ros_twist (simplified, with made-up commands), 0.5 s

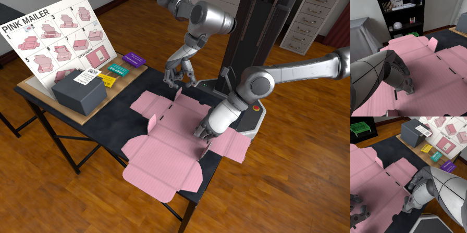R 564 -72 800, 12 39 -91, 34 -88 -34, 12, tips 16 31 121, 18 71 122, 7 47 77, -11 44 68. L 646 44 741, -7 -42 -90, -100 1 7, 2, tips 17 -35 118, 20 -60 119, 7 -46 79, -11 -44 70. Base. Camera 1060 160 1308, -57 -28 -78, -52 85 7

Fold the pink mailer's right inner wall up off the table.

right_twist: {linear: {x: 0.137, y: -0.152, z: -0.002}, angular: {x: -0.06, y: -0.06, z: -0.17}}
right_gripper: {position: 0.021}
right_thumb: {thumb_x: 0.000, thumb_y: -0.008, thumb_z: 0.002}
right_index: {index_x: -0.001, index_y: 0.008, index_z: 0.003}
right_middle: {middle_x: 0.000, middle_y: 0.000, middle_z: 0.004}
right_ring: {ring_x: 0.000, ring_y: 0.000, ring_z: 0.003}
left_twist: {linear: {x: 0.000, y: 0.000, z: 0.000}, angular: {x: 0.00, y: 0.00, z: 0.00}}
left_gripper: {position: 0.011}
left_thumb: {thumb_x: 0.000, thumb_y: 0.000, thumb_z: 0.000}
left_index: {index_x: 0.000, index_y: 0.000, index_z: 0.000}
left_middle: {middle_x: 0.000, middle_y: 0.000, middle_z: 0.000}
left_ring: {ring_x: 0.000, ring_y: 0.000, ring_z: 0.000}
cmd_vel: {linear: {x: 0.000, y: 0.000}, angular: {z: 0.000}}
